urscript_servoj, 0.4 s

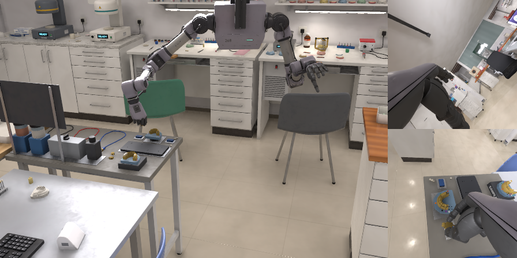R joints -2 52 85 66 -82 -35, 342 -549 87, -46 -10 -89, 73 52 -43, 4, tips 15 32 125, 21 58 126, 5 44 64, -12 42 58, -27 39 52. L joints 0 18 125 0 -35 0, 559 337 376, 80 19 -57, -60 25 -76, 96, tips 15 12 123, 26 -105 124, 5 -106 125, -16 -106 122, -40 -102 103. Torso joints 719. Base. Camera 2393 -123 958, -91 -6 -40, -5 100 -3
servoj([-0.0369, 0.9043, 1.4911, 1.1548, -1.4238, -0.6108]) # right
rq_move(243) # right
set_thumb([0.015, 0.032, 0.125]) # right
set_index([0.021, 0.058, 0.126]) # right
set_middle([0.005, 0.044, 0.064]) # right
set_ring([-0.012, 0.042, 0.058]) # right
set_little([-0.027, 0.039, 0.052]) # right
servoj([0.0003, 0.3094, 2.1828, -0.0018, -0.6137, -0.0078]) # left
rq_move(0) # left
set_thumb([0.015, 0.012, 0.123]) # left
set_index([0.026, -0.105, 0.124]) # left
set_middle([0.005, -0.106, 0.125]) # left
set_ring([-0.016, -0.106, 0.122]) # left
set_little([-0.040, -0.102, 0.103]) # left
set_torso([0.719])
set_base([0.000, 0.000, 0.0000])

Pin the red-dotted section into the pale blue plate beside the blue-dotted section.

servoj([-0.0523, 0.7569, 1.6780, 0.8112, -1.4788, -0.1935]) # right
rq_move(255) # right
set_thumb([0.017, 0.041, 0.123]) # right
set_index([0.020, 0.049, 0.123]) # right
servoj([0.0000, 0.3109, 2.1827, -0.0003, -0.6130, -0.0070]) # left
set_base([0.000, 0.000, 0.0001])
